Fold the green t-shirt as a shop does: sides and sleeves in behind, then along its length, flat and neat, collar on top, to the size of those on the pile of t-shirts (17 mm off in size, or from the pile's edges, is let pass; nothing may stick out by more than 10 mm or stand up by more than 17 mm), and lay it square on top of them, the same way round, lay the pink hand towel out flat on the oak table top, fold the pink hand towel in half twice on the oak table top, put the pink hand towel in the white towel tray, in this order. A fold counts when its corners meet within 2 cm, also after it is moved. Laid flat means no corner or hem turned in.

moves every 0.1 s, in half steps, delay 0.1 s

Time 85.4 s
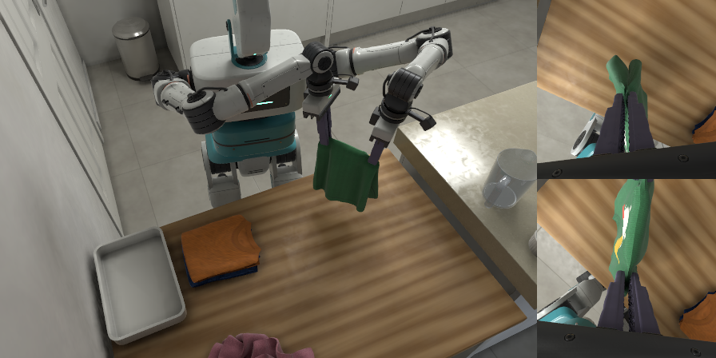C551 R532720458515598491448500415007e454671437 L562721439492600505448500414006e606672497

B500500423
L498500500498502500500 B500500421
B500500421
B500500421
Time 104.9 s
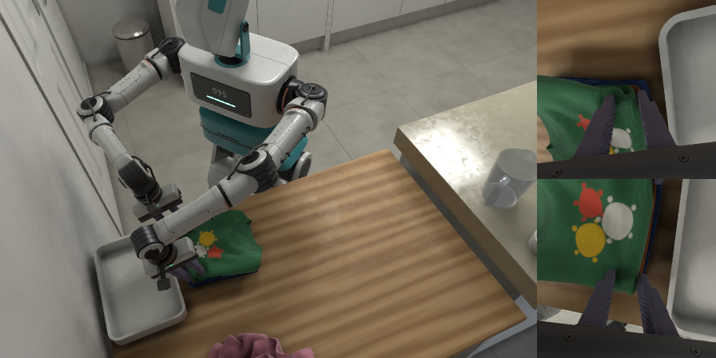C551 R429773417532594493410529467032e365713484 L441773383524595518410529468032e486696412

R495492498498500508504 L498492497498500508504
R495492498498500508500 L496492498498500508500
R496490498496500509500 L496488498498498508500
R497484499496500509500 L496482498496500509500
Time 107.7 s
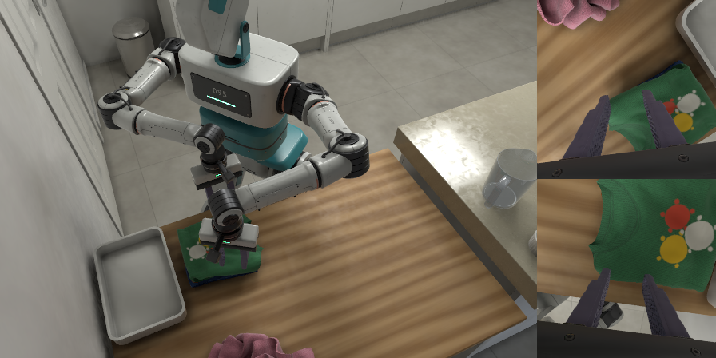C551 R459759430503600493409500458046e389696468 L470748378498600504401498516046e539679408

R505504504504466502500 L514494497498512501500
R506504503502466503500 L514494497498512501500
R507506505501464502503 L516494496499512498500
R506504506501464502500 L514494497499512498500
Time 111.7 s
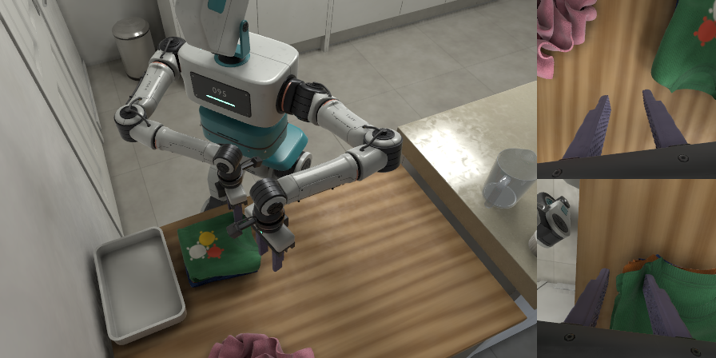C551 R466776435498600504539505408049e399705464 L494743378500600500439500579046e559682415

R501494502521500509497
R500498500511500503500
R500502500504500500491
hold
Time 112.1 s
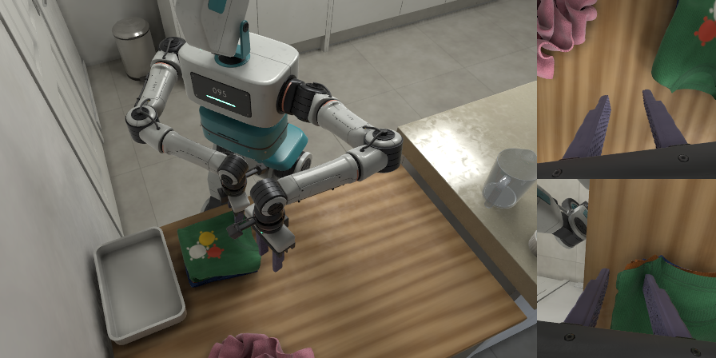C551 R466774434493598516538518409049e407705463 L494743378500600500439500579046e559682415

R501502502501500502485
hold
R500500500500500500494
hold
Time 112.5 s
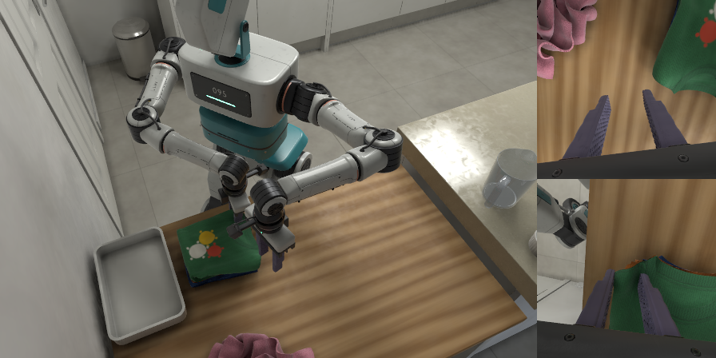C551 R466775435493598516538518409028e407705463 L494743378500600500439500579046e559682415

R500500500500500500494
hold
R498500501500500500494
hold
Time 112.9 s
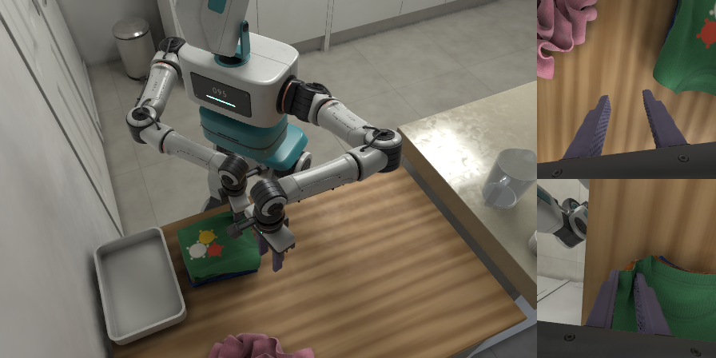C551 R466774435493598516538518409016e407705463 L494743378500600500439500579046e559682415

R500500500500500500494
hold
R500502500500500500495
R500502500500500500495
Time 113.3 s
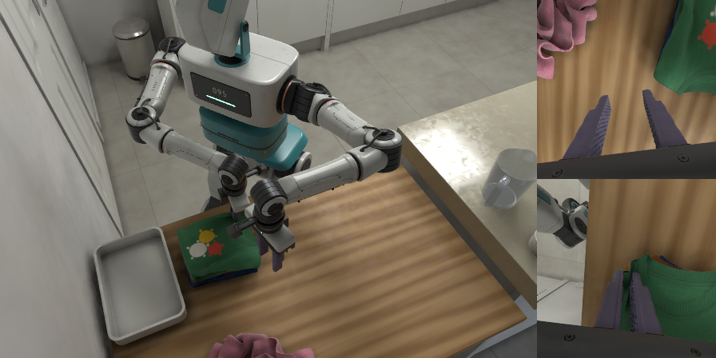C551 R466774435493598516538518409005e407705463 L494743378500600500439500579046e559682415

hold
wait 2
R498496501500500500490
R498492501499502498500
R497486502496504498500
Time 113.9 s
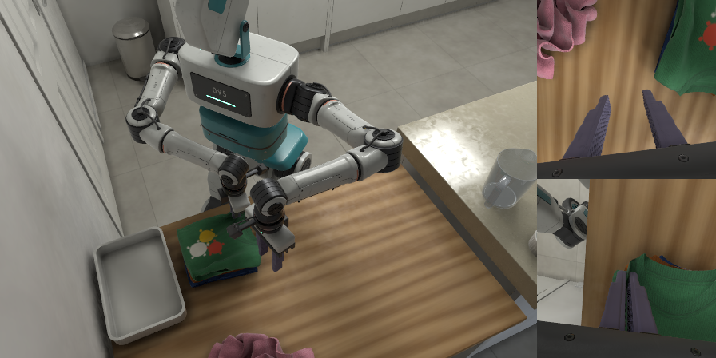C551 R466774435493598516538518409004e407705463 L494743378500600500439500579046e559682415

R495482503494506497500
R495478503492506498500
R495476503492506498500
R495478503495506498500
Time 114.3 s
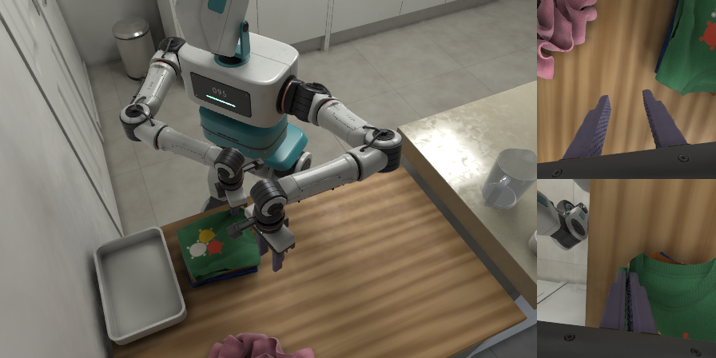C551 R465771435495599512535513407004e403703463 L494743378500600500439500579046e559682415

R497482502495506498500
R497486502495504498500
R498488501496504498500
hold
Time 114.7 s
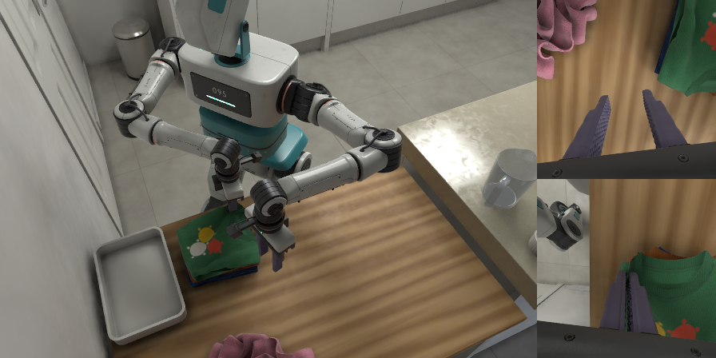C551 R464767436497600508532508405004e399701464 L494743378500600500439500579046e559682415

hold
hold
hold
R495494498498504501500 L501500502
R490486494498510501500
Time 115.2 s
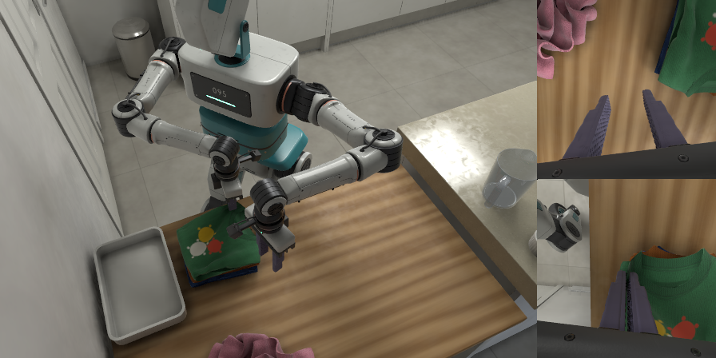C551 R464766436498600507530508405004e398700464 L494743378500600500439500579046e559682415

R483478491497516499500 L502500503
R478472490497522499500 L503500505
R474468487497524499500 L501500506500502500500
R472464486496526500500 L501500506
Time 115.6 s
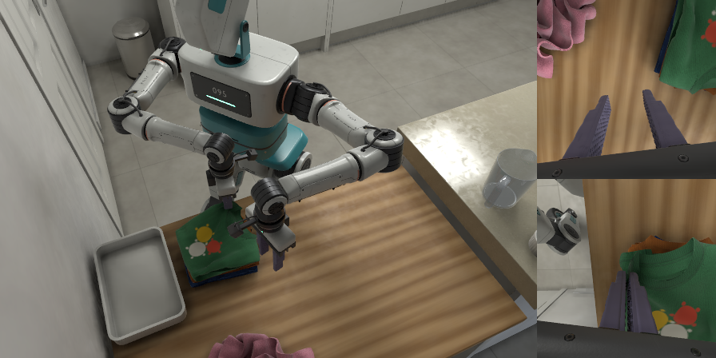C551 R461761434498600506520506402004e395698465 L494743378500600500439500579046e560682415

R472464486496528500500 L503500505500502500500
R472464486496528500500 L503500505500502500500
R472464486497528499500 L501500506500502500500
R472464486497528499500 L502500508500502500500
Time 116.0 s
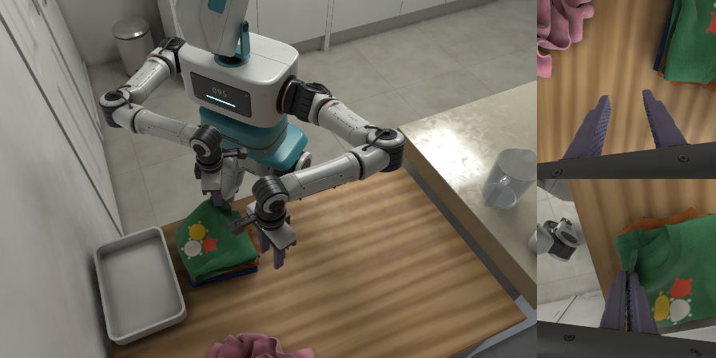C551 R455754431499600503499503400004e391694467 L495743380500600500440500580046e561682415

R471466485497528502500 L500500509500502500500
R471470485498528501500 L500500512500502500500
R471472485498528501500 L497500515500504500500
R470474487500530500500 L495500516500504500500
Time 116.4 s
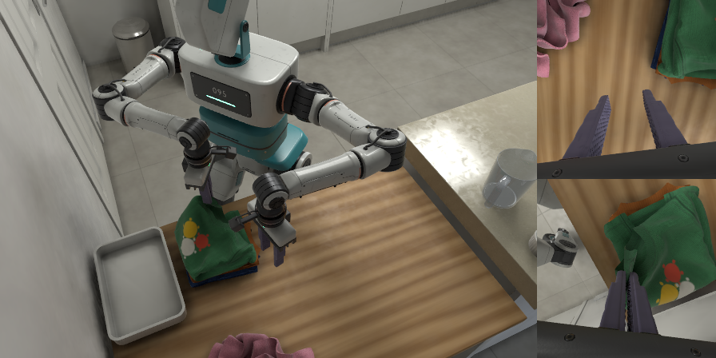C551 R448746428500600501479501402004e387690469 L495743382500600500442500581046e562683416

R471476489500530500500 L495500519500504500500
R469476486498530501500 L493500520502504499500
R469478486498530501500 L492500523502504499500
R470478487500530500500 L492500523500506500500
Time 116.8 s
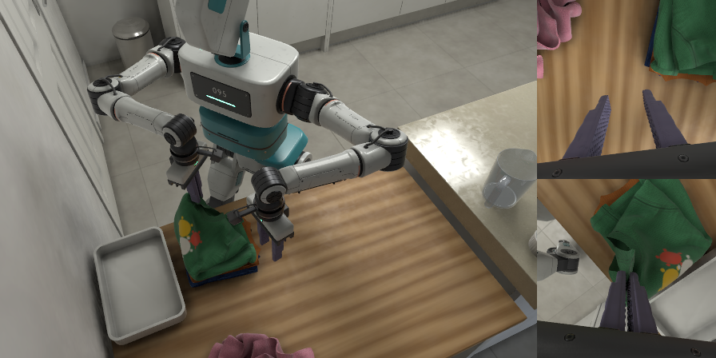C551 R442741425500600500458500409004e384687471 L494743386500600500444500583046e562683416

R468478488500532500500 L494500522
R468478488500530500500 L493500520501504502500
R469478486500530500500 L491500521501504502500
R469478486500530500500e494472513 L492500523500504500500
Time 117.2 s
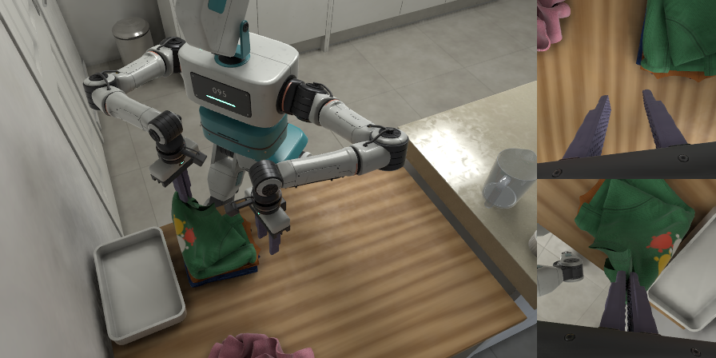C551 R435736422500600500438500421004e382684473 L492743390500600500447500585046e562683416

R469480486500530500500e495472512 L493500525500506500500
R470484487500530500500e494482510 L491500526
R468490488500532500500e492492507 L489502525502504499500
R467492486498532501500 L487504526502506499500
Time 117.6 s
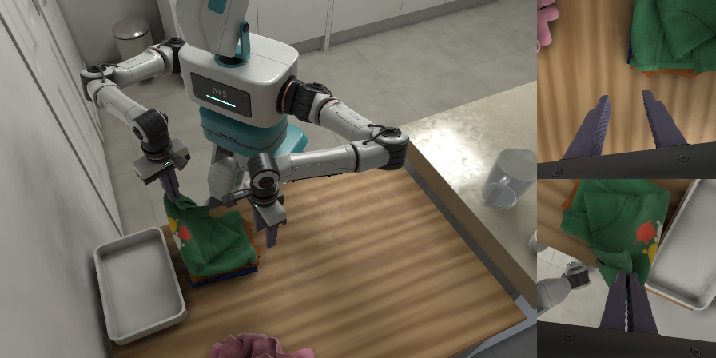C551 R428732419501600500422501437004e381680476 L490743396500600500450500587046e563683417

R467496486499530503500 L485504529500508500500
R469498486501530502500 L486504531500506500500e493490499
R470500487500530500500 L486504531500506500500
R468500488500530500500 L486504531500506500500
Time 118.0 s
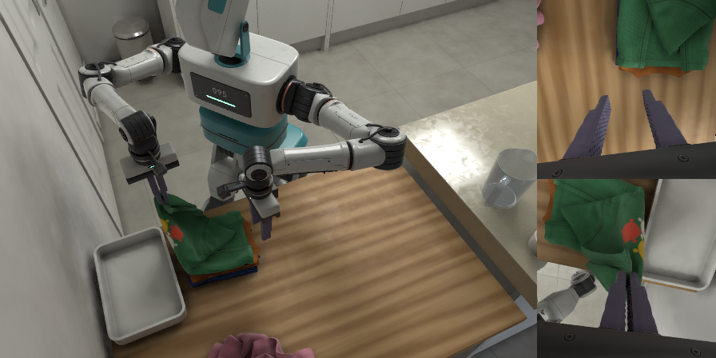C551 R421731416500600500410500457004e379679477 L487744402500600500454500589046e561681416

R467500486500530500500 L484504532500506500500
R469500486500530500500 L485504529501506502500
R472500486498528501500 L485504527501506502500
R473500488498526501500 L487504526
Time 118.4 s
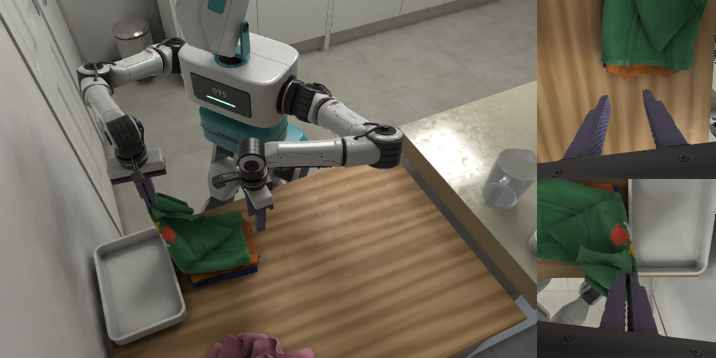C551 R414731413501600500402501479004e378679477 L484745409500600499458500591046e559680415

R479500491500520500500 L490504522502504499500
R485500494500514500500 L493502516
R494500497500508500500 L497500506500502500500
L499500503
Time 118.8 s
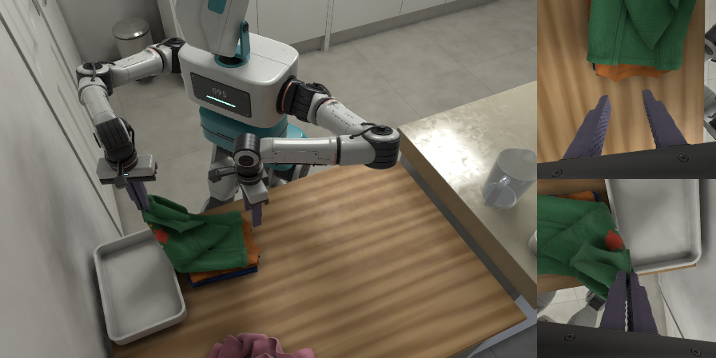C551 R410731411501600500400501494004e377679478 L482746413500600500461500592046e557679415

hold
hold
hold
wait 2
L498502501500494500500
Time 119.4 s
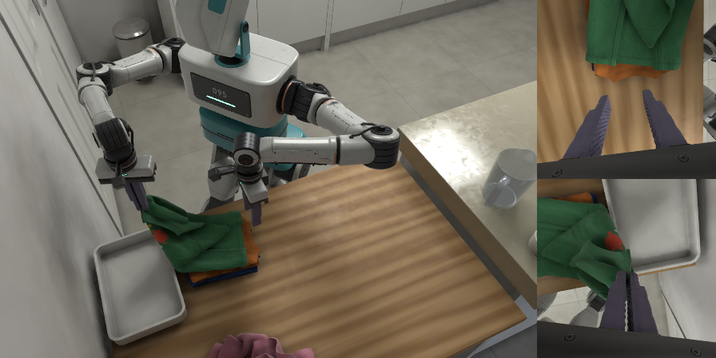C551 R409731411501600500400501495004e377679478 L482746413500600500461500592046e557679414

L496506505500486500500
L492512509500478500500
L488514511500472500497
L486516512500468500500e486490496
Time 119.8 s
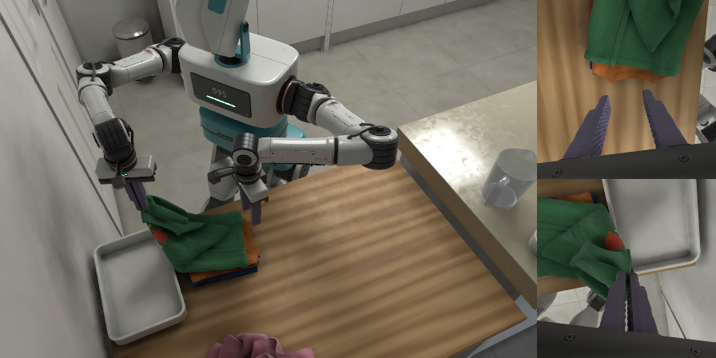C551 R409731411501600500400501495004e377679478 L480748415500600500450500587046e556679414

L486518515500466500500
L486518515500464500500
L486518515500464500500
L486516515500464500500
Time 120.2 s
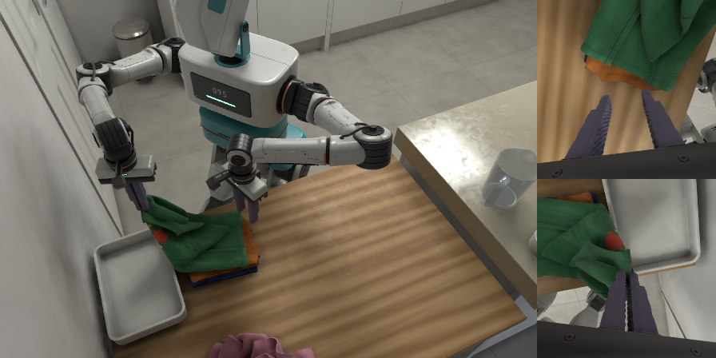C551 R409731411501600500400501495004e377679478 L477751418500600500429500571043e552677413

L486516515501464502500
L486518515501464502500
L486518515500464500500
L486518515500466500500
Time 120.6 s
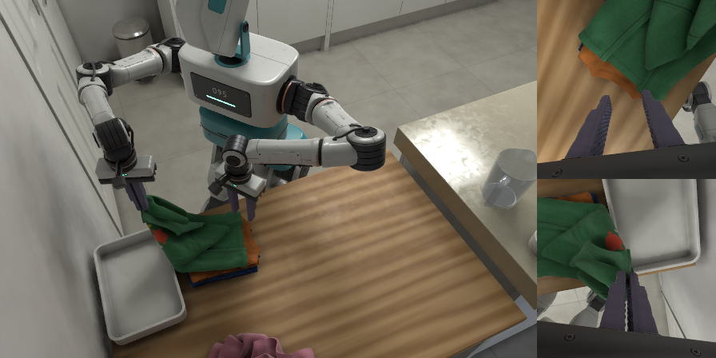C551 R409731411501600500400501495004e377679478 L474755421500600500413500549043e548677412

L486518515500466500497e479490496
L486518515500464500500
L485516513500464500500
L486518515500464500500
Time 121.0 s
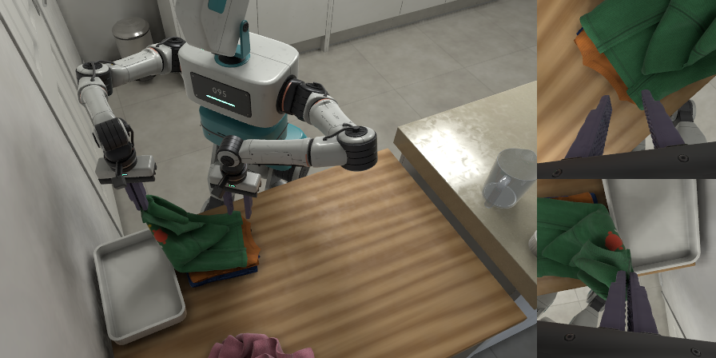C551 R409731411501600500400501495004e377679478 L471759424500600500403500524043e543675410

L485518513500464500500
L486520515500464500500
L484524516501464502500
L484526516500466500500
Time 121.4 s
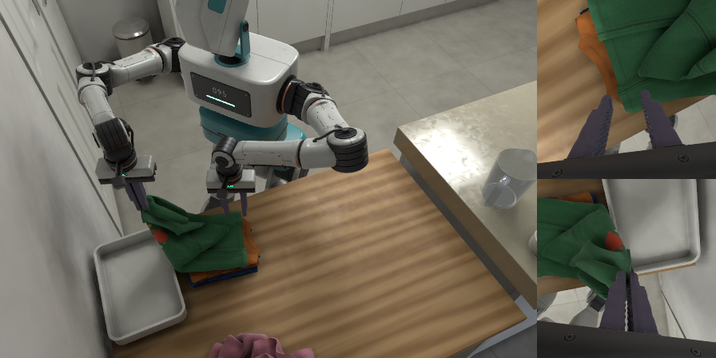C551 R409731411501600500400501495004e377679478 L467763428500600500400500497040e538675409

L483528514498466501500e470496496
L485532513500468500500
L488532511500472500500
L491532508500482500500
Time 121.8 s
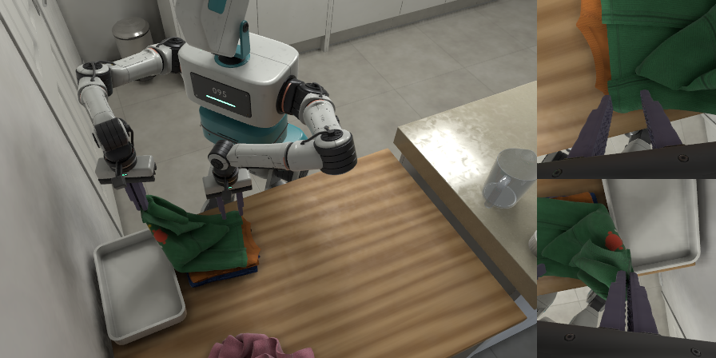C551 R409731411501600500400501495004e377679478 L464770431501600500404501473040e531675408

L494530506
L497526502
L500518500
hold
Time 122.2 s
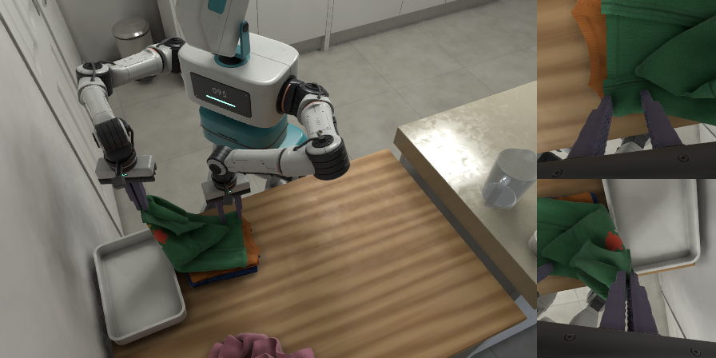C551 R409731411501600500400501495004e377679478 L463776432501600500405501467040e527678407

L500504500
L500502500
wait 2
L500504500
L500508500
R500500500
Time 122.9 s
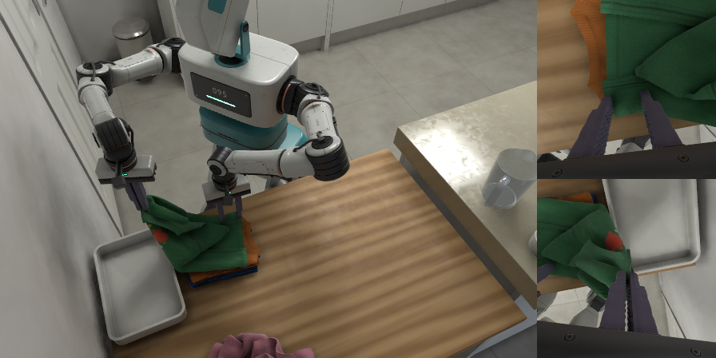C551 R409731411501600500400501495004e377679478 L463777432500600500405500467040e526679406

hold
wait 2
L500504500501500502494
hold
hold
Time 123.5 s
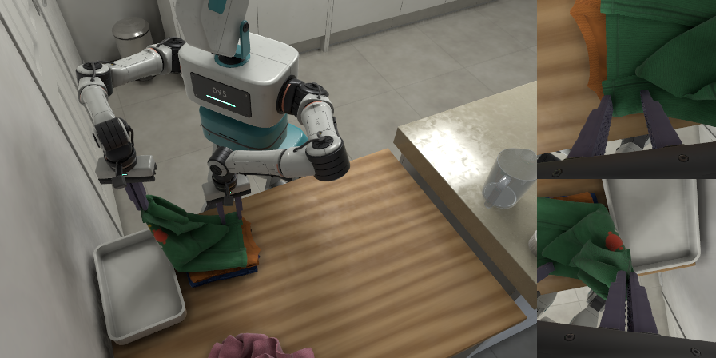C551 R409731411501600500400501495004e377679478 L463777432500600500406500467040e527679406

hold
hold
hold
L502504499500500500495
hold
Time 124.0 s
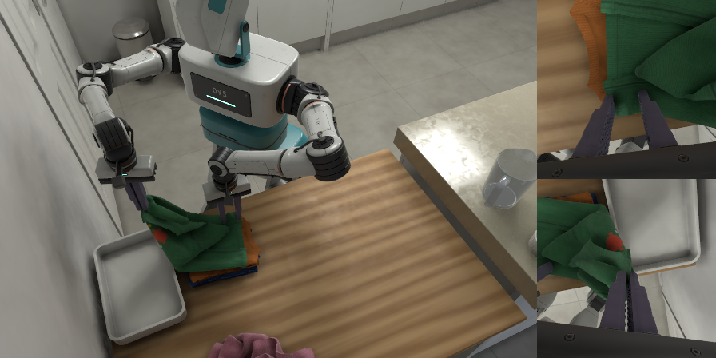C551 R409731411501600500400501495004e377679478 L463777432500600500405500467035e527679406

L500504500500500500495
hold
L500506500500500500494
hold
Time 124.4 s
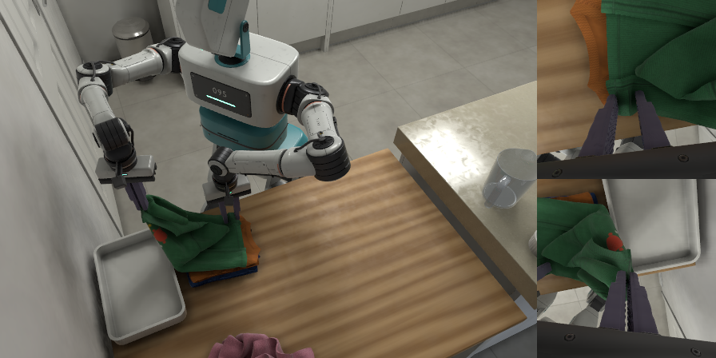C551 R409731411501600500400501495004e377679478 L463777432500600500406500467025e527679406

hold
L500506500500502500494
hold
hold
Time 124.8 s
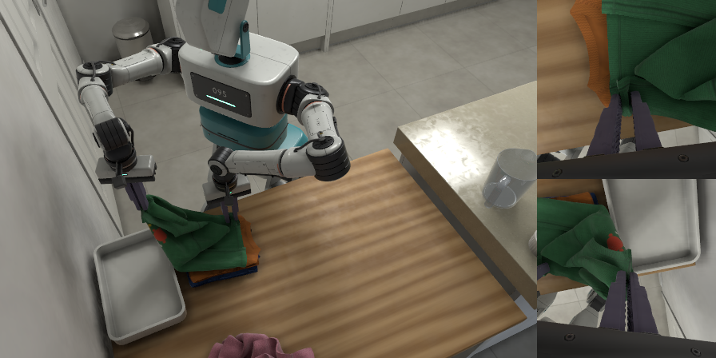C551 R409731411501600500400501495004e377679478 L463777432500600500405500468015e527679406

hold
L502506499500500500495
hold
hold
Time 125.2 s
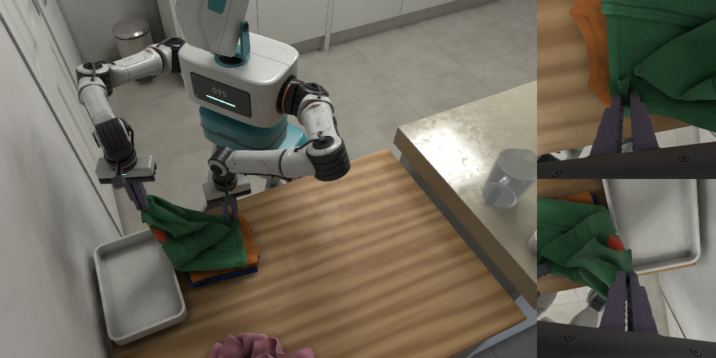C551 R409731411501600500400501495004e377679478 L463777432500600500405500468011e527679406

hold
L500506500502500499495
L500506500502500499495
hold
hold
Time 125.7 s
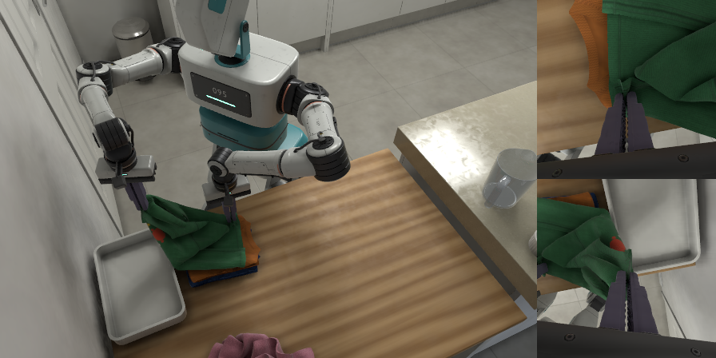C551 R409731411501600500400501495004e377679478 L463777432500600500405500468004e527679406

hold
hold
hold
hold
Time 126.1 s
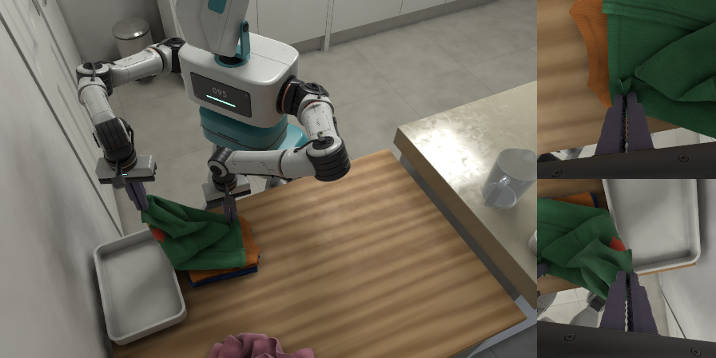C551 R409731411501600500400501495004e377679478 L463777432500600500405500468004e527679406

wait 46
R500498500500504500500 L505496502
R499496503500508500500 L508482502
R498492504500514500500 L511464503
R498490504500518500500 L512450505
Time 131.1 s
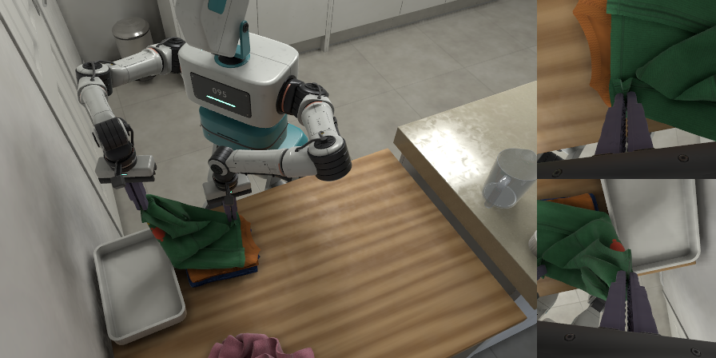C551 R409730411501600500400501498004e377679478 L464775432500600500405500468004e528678407

R495488507500522500500 L514444504e525468516
R492486509500526500500 L514442501497502499500
R489482509498530497500 L515444498496504498500
R487480510497532495500 L516446496495508496500
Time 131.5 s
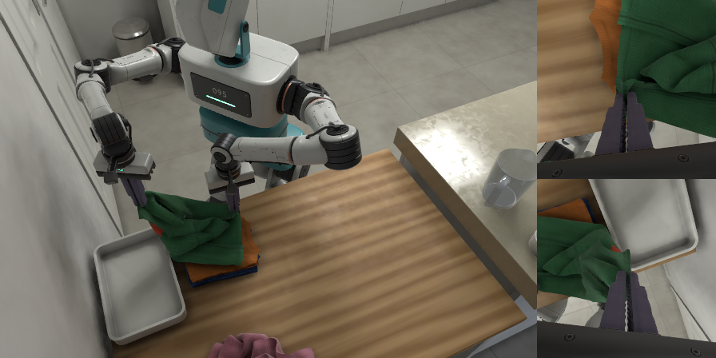C551 R408728413501600499401501514004e376677479 L466763432500600499405500468004e534672410

R485480511497532495500 L515448494495508496500
R484480512495532496500 L512448493495508496500
R482478513496534498500 L513450490495508496500
R483478514498534497500 L513450490494508497500
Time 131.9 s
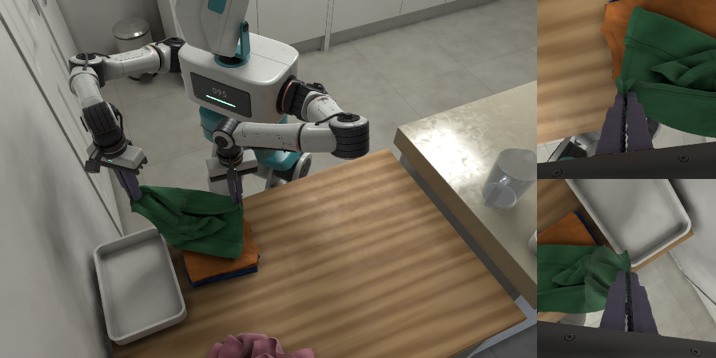C551 R405723415504600495408505540004e370675485 L470750431502600495403501475004e539667413

R483478514497532495500 L514450492495508498500
R482478513495532496500 L514450492496508498500
R482478513495534496500 L513450490495508496500
R484478512495534496500 L513450490495508496500
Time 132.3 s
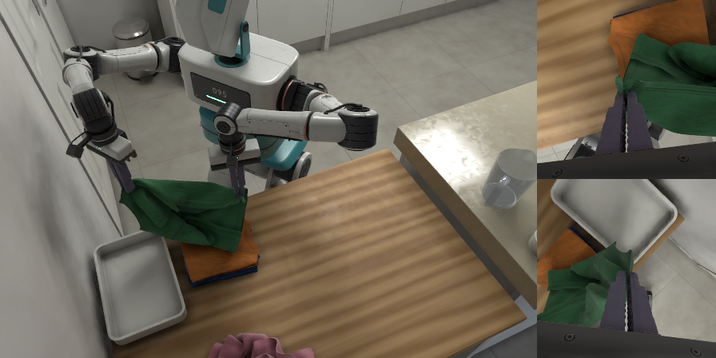C551 R401719418505600492419509558004e367673489 L473740429503600492402501480004e543664416

R485478513497532495500 L510452490495508496500e509480516
R487478514497532495500 L507454484494508497500
R489480513494532497500 L504458479492512498500
R493480511490532499500 L500460475489516501500
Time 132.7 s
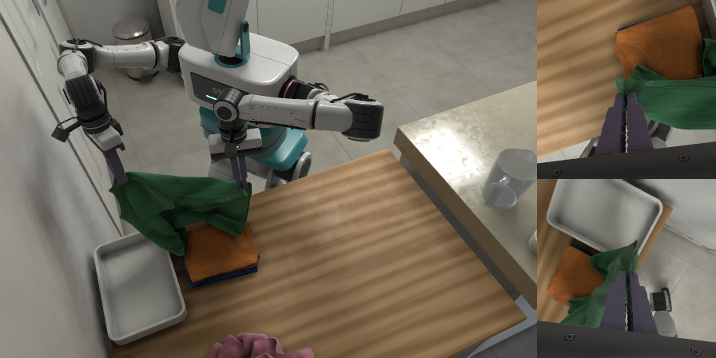C551 R398714421506599487437514576004e363671494 L475730427505599488401503486004e545661419

R494480513490532499500 L495464471489518504500
R494478515490532499500 L491466468490518503500
R496480514487532498500 L490466466490518503500
R496480514487532498500 L489468465488518502500
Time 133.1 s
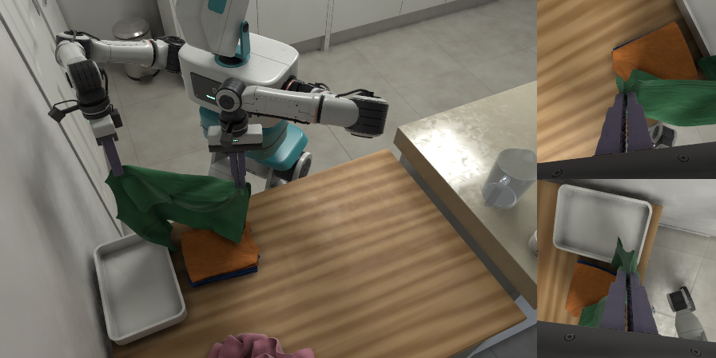C551 R396709424503598479457521588004e360669500 L474722421501598480400501498004e547660420

R496480514489530497500 L492466465488518502500
R496480514490530499500 L490466466489520504500
R496480514490532499500 L489466465489520504500
R497480515490532499500 L490468466489518504500
